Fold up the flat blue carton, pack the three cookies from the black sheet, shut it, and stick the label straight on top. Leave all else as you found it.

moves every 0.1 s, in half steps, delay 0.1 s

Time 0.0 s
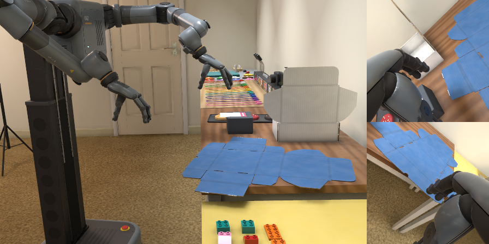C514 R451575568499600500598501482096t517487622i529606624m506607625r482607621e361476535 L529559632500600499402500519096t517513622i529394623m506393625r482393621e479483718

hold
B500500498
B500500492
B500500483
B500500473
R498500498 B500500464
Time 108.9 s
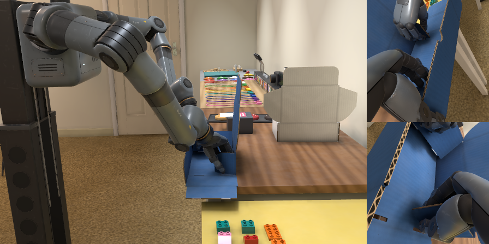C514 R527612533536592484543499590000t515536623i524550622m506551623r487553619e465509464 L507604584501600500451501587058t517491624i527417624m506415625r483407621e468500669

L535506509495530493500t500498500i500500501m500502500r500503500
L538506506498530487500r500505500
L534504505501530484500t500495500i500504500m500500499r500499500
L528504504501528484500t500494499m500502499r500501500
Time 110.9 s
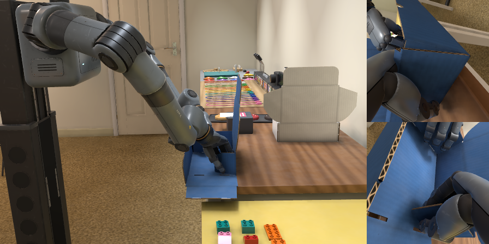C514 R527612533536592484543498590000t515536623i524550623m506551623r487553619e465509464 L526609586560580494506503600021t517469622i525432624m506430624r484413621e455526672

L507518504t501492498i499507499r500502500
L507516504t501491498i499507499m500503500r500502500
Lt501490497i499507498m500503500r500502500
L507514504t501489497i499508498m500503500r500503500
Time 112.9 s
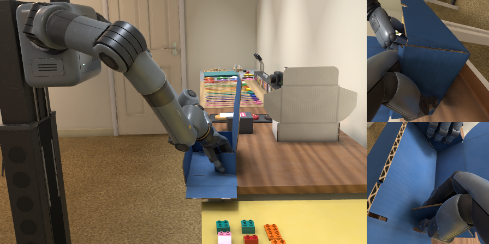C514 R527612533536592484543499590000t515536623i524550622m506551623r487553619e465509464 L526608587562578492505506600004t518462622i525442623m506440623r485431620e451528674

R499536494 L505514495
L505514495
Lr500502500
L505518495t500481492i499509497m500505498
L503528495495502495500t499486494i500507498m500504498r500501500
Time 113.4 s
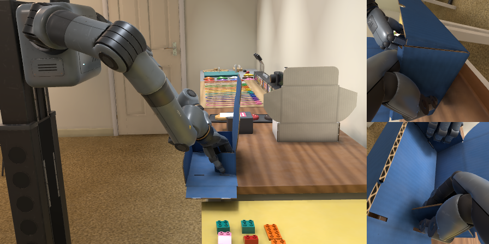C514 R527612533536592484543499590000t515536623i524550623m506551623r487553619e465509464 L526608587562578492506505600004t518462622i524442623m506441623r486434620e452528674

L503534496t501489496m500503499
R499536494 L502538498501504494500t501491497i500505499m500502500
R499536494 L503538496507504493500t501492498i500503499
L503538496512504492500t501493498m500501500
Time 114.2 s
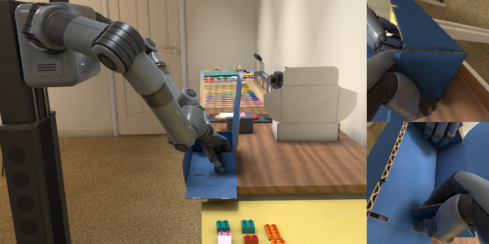C514 R526612533536592485543498590000t515536623i524551623m506551623r487554620e465510464 L526609587562579500506496600006t516464622i525442624m506441624r486434621e457523672

Lr500501500
hold
hold
L506534501t502496499i500501499m500499500r500501500
L506538501
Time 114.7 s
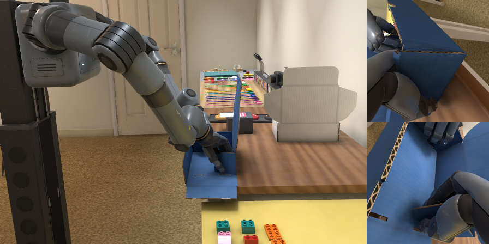C514 R527612533536592485543498590000t515536623i524551623m506551623r487554620e465510464 L526609587562579501506494600006t516465623i524442624m506441624r486434621e459522671

hold
Lt501496499
hold
Lt501497499
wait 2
L504540503
L504542503
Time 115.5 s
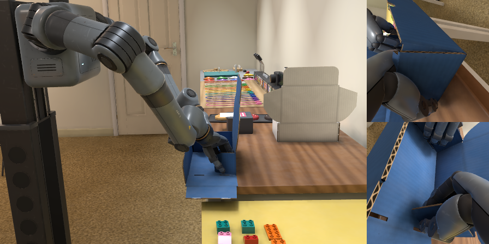C514 R526612533536592485543498590000t515536623i524551623m506551623r487554620e465510464 L526610586562579501506494600008t516466623i524442623m506440624r486435621e459522671

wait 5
L503544505
hold
hold
hold
hold
R499540496
hold
hold
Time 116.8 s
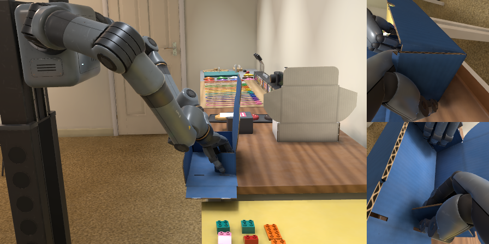C514 R526612533536592485543498590000t515536623i524551623m506551623r487554620e465510464 L526610586562579501505494600008t516467623i524443623m506440624r486435621e459522671

L503532505491504494500t502489497i500503500m500502500r500501500
L505522505485504495500t503479492i499508497m500505498r500503499
R499540494 L505512505481504494500t504471488i499513495m500507497r500504499
L505502505479504492500
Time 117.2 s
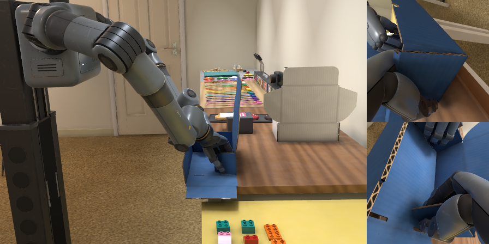C514 R527612533536592485543498590000t515536623i524550623m506551623r487554619e465510464 L525609586561579497504501600005t516466623i524445623m506443623r486437620e455525673

R499538494 L505500505477506493500t505471488i499512495m500505498r500502500
R499536494 L505500505475508495500r500502500
L505500505474508497500
L505500505476508497500t503472487m500506497r500502500
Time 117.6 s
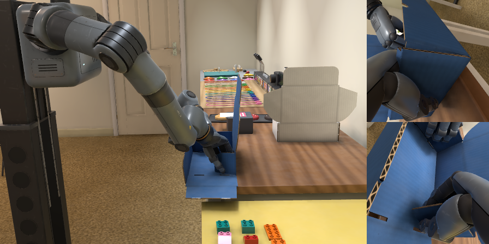C514 R527612533536592485543498590000t515536623i524550623m506551623r487553619e465509464 L526608587560579489503511599004t517465623i524445623m506443623r486439620e449530674

L505502503482510496500r500503499
L505504503491508494500
L506508501502508492500
L506510501508508489500
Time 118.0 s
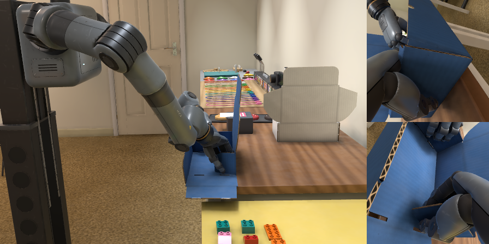C514 R527612533536592485543498590000t515536623i524550623m506551623r487553619e465509464 L526608587559579486504515599004t517465623i524445623m506443624r486439620e447533674

R499536494 L504514499513506488500
L504518499514506491500
L504518499508506491500t503472488i499515494m500510496
hold
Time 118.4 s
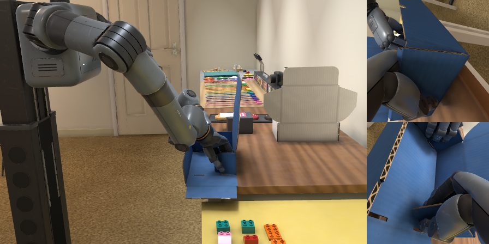C514 R527612533536592485543498590000t515536623i524550623m506551623r487553619e465509464 L526608587561579492506505600004t517463623i524444623m506442624r486440620e451528674

R499536494
L506518499
Lt502475489i499513495m500507497r500501500
L504526499497502493500t503479492i499510496m500505498
L504534499495502493500t502483494i499508497m500504498
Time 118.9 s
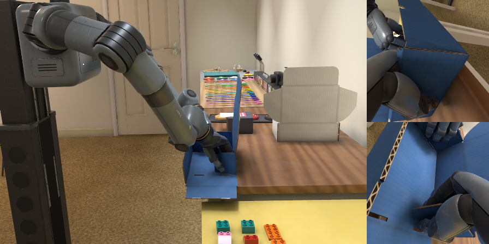C514 R527612533536592485543498590000t515536623i524550623m506551623r487553619e465509464 L526608587561579492506506600004t517464623i524444624m506443624r486441620e452527673

R499536494 L504536499500502492500t502485495i499506498m500503499
L506536499505502493500t502487496i500505499r500500501
R499538494 L507536497510504492500t501489496i500504499m500502499
L505536497510504490500t501490497
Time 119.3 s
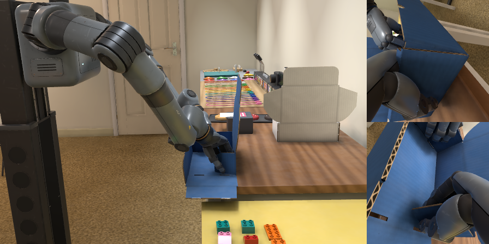C514 R526612533536592485543498590000t515536623i524551623m506551623r487554620e465510464 L525609587561579494506503600005t516464623i524444624m506443624r486440621e454526673

L505534497512502490500t501491497r500501500
L506534499512502492500i500504499
L506532499i500504499r500501499
R499538494 Lt502492498m500501500
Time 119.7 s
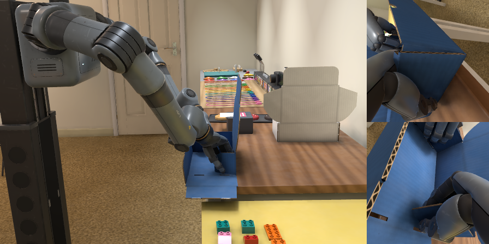C514 R526612533536592485543498590000t515536623i524551623m506551623r487554620e465510464 L525609587562578500506495600005t515465623i524443624m506443624r486441621e458523672

L506530501r500501500
Li500503499r500499500
Lt502492498
L506534501t502493498r500500501
L506538501i500502499r500499500
Lt502494498
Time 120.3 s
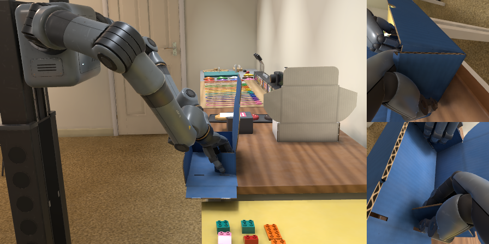C514 R526612533536592485543498590000t515536623i524551623m506551623r487554620e465510464 L525609586562578500506495600006t516466623i524444624m506443624r486441621e458523671

Lr500501500
R499540494 Lt502494499r500499500
hold
Lr500501500
Lr500499500
hold
Lr500501500
Lr500499500
L505540503
L505544503r500500501
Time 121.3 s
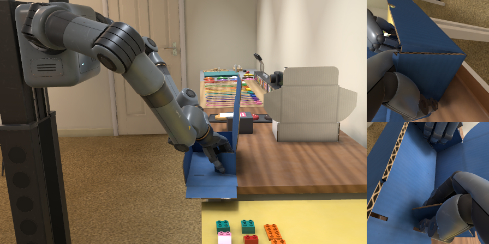C514 R526612533536592485543498590000t515536623i524551623m506551623r487554620e465510464 L525610586562578500506495600006t516466624i524444624m506443624r486440621e458523671

L505544503501504494500r500499500
hold
Lr500501500
hold
hold
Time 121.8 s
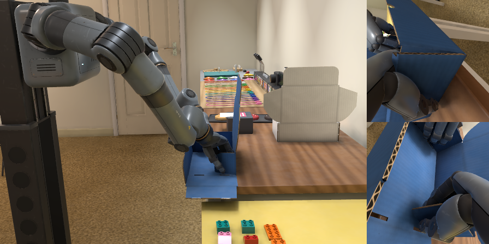C514 R526612533536592485543498590000t515536623i524551623m506551623r487554620e465510464 L525610586562578500506495600006t516467624i524445623m506444624r486440621e459523671

L505532505493502496500t502486496i500504499m500501500r500502499
L505520507484502497500t503476491i499510497m500504498r500504499
L507510505481504494500t505468486i499514494m500507497r500504498
L507502505479504494500r500503499
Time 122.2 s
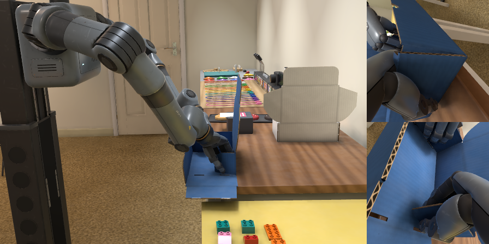C514 R527612533536592485543498590000t515536623i524550623m506551623r487554619e465510463 L525609586561579496505501600004t515466624i524446624m506444623r487443620e454526673

R499538494 L507500505478506496500t505468486i499514494m500507497r500502499
L507500505476508497500
R498536491 L507498505474508497500
L507498505474508497500e444556495
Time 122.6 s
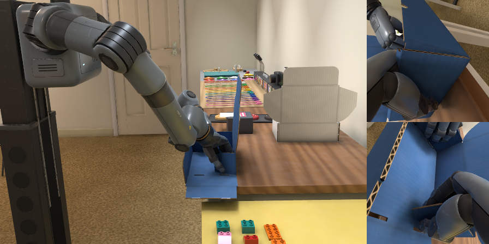C514 R527612533536592485543498590000t515536623i524550623m506551623r487553619e465509463 L525609586560579489503511599004t516466624i524447624m506444624r486442621e450530674

Le456544495
L507502504491508494500
L505506503502506492500
R499536494 L506510501508506489500
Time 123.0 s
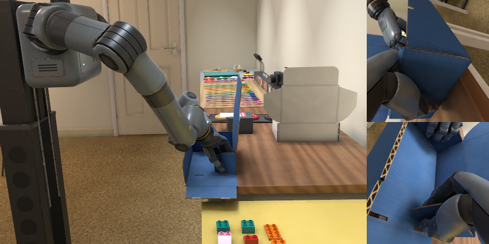C514 R527612533536592485543498590000t515536623i524551623m506551623r487554619e465509463 L525608587559579486503515599004t516466624i524447624m506444624r486441621e446533674

L506512501513506488500
L506516501515506489500
hold
hold
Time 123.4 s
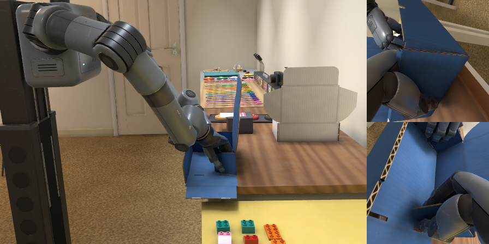C514 R527612533536592485543498590000t515536623i524551623m506551623r487553619e465509464 L525609587561579493506505600003t516464624i524445624m506443624r486442621e452528673

hold
L506524499496502491500t502476490i499512495m500507497
L506532501493502493500t502481492i499509496m500505497r500503499
R499536494 L504534501500502492500t502482493i499507497m500503498r500501500
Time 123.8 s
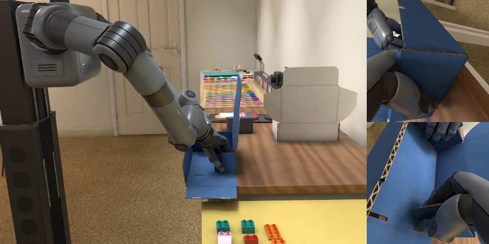C514 R526612533536592485543498590000t515536623i524551623m506551623r487554619e465510464 L525609587561579491505507600004t516465624i524445624m506444624r486442621e451529673

R499536494 L506534499506504491500t502485495i500505498m500503499
R499538494 L506534499508506491500t502486496m500503499
L505532497510504490500t502488496i500505498m500503499
L505532497512502490500t502489496i500504498m500502499
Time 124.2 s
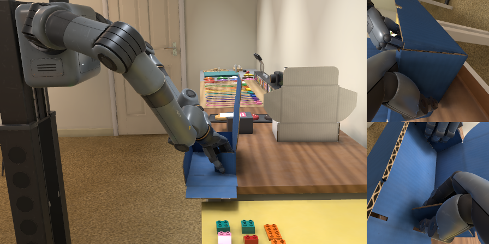C514 R526612533536592485543498590000t515536623i524551623m506551623r487554620e465510464 L525609587561579496506500600005t516465624i524444624m506443624r486442621e456525672

L507532497512504492500t502490497i500504499
L506530499
hold
Lt502490497
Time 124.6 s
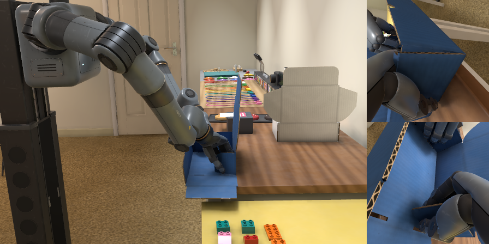C514 R526612533536592485543498590000t515536623i524551623m506551623r487554620e465510464 L525609586562578500507495600005t516465624i524444624m506443624r487443621e459522671

Li500503499
Lt502491498m500501500
L506532501
L506536501t502492498i500502499
L505536503
Li500501500
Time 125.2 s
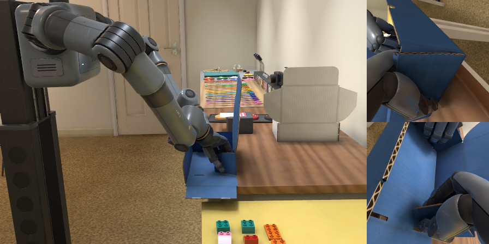C514 R526612533536592485543498590000t515536623i524551623m506551623r487554620e465510464 L525610586562578500506495600005t516466624i524445624m506444624r487443621e459522671

R499540494
Lt502492498
L505536503
hold
hold
L505540503
L505542503
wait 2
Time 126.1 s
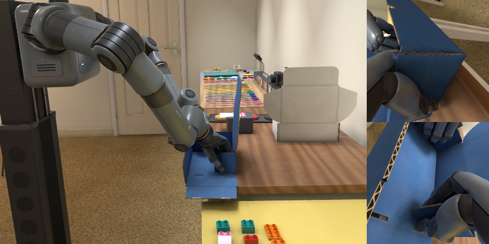C514 R526612533536592485543498590000t515536623i524551623m506551623r487554620e465510464 L525610586562578500506495600005t516467624i524445624m506444624r487443621e459522671

hold
hold
hold
L505544503
hold
L505544505
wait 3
Lt502492498
hold
hold
L505534503495502493500t502485496i500504499m500502500r500501500
L507524504492502488500t504475491i499509497m500505498r500502499
L509516504489502485500t505467486i499514494m500507497r500503499
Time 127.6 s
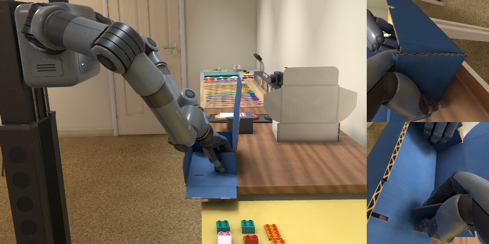C514 R526612533536592485543498590000t515536623i524551623m506551623r487554620e465510464 L525610586563578499505497600005t516466624i524445624m506444624r487443621e457524672

L510508502487504485500m500507496r500503499
L512504502487506483500t504468485i499515493
L512502500489508482500m500508496
R498538491 L511502498492508480500
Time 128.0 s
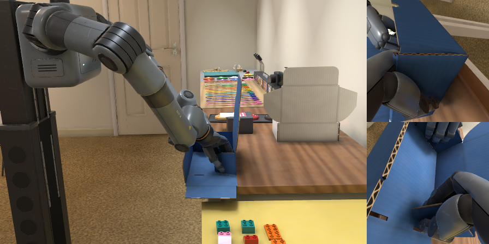C514 R527612533536592485543498590000t515536623i524551623m506551623r487554620e464510463 L526609587566575497503501600004t518465624i524445624m506444624r487443621e452529673

L509502496492508480500r500505498
R498536489 L507502495492510480500
L507502495492510480500
L505504495493508482500t500469486
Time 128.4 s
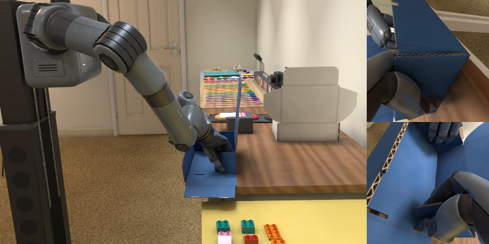C514 R527611534536592485543498590000t516537623i524551623m506551623r487554620e465509463 L528608587570572496503503600004t520464624i524445624m506443625r486442621e447533673

hold
hold
L502516492t498472488i499514494m500509496
L502524492496508487500t497478491i499511496m500507497
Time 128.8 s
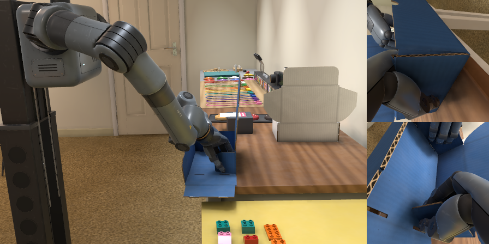C514 R527611534536592485543498590000t516537623i524552623m506551623r487554620e465509464 L529607587571570496503503600004t520464624i524445624m506443625r486441621e446535673

L499528494498508487500t496482493i499509497m500506497r500505498
R498538491 L497530493500510488500t500484494i499508497m500505497r500504499
L498532491502510488500t500486496i499507498m500505498r500503499
L496532491502510488500t500488496i499507498m500505498
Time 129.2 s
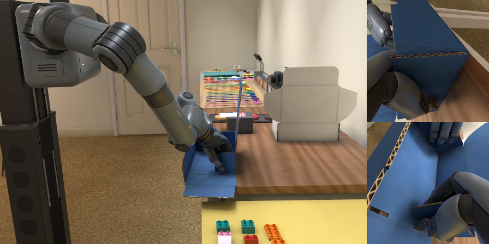C514 R527611534536592485543498590000t516537623i524552623m506552623r487554620e465510464 L530607588572570497503501600004t518464624i524444625m506442625r486441622e448534673

Lt499489497i500506498
hold
R498540491 Lt499490497m500504499
Li500505498
Lt499491497
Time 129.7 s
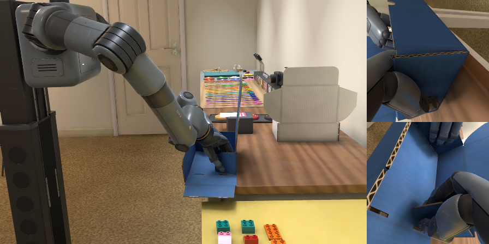C514 R527611534536592485543498590000t516537623i524552623m506552623r487554620e465510464 L530607587572569497504499600005t518464624i524443625m506442625r486441622e448533673

L498534491t499492497
L496538491i500504499
L496540491t499492498m500503499r500502499
L495542493t499493498
hold
